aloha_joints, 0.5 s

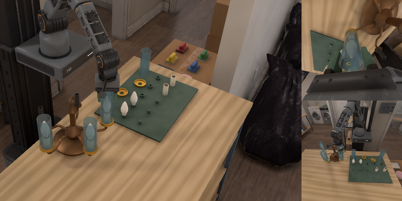R joints 25 32 93 0 54 31, 508 -207 222, 0 0 -100, -83 -56 0, 51. Torso joints 588. Base. Camera 1191 -1239 1259, -33 69 -64, 87 49 9
[0.433, 0.565, 1.626, 0.002, 0.949, 0.538, 0.55, 0.588, 0.000, 0.000, 0.000]

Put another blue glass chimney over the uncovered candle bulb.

[0.433, 0.575, 1.630, 0.002, 0.935, 0.538, 0.50, 0.588, 0.000, 0.000, 0.000]
